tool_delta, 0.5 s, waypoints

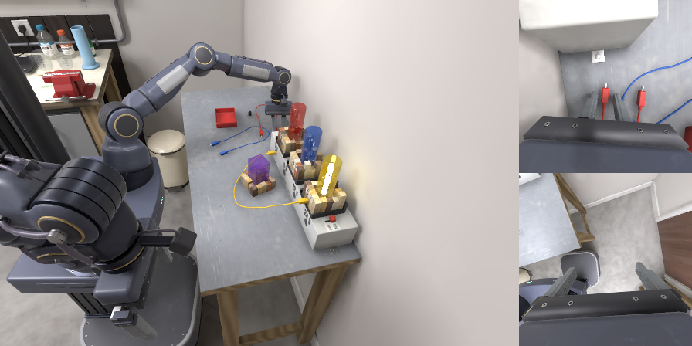R -144 461 200, 14 99 1, 3 0 -100, 110. L 106 734 1022, 2 97 -25, -100 1 -5, 28. Base. Camera 754, 3 70 72, 100 -4 0

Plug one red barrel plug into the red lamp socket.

R500500500500500500500 L499500501500500500472
